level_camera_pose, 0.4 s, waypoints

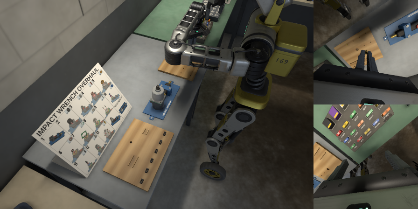R 375 723 1320, 0 100 0, 81 0 59, 110. L 186 703 950, 0 100 1, -92 0 -39, 8. Base. Camera 911, 0 79 62, 100 0 0
R594681580500600500581500559110 L547676488500600501408500461008 B500500500

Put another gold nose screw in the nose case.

R594681580500600500581500558110 L527676464500600500434500425000
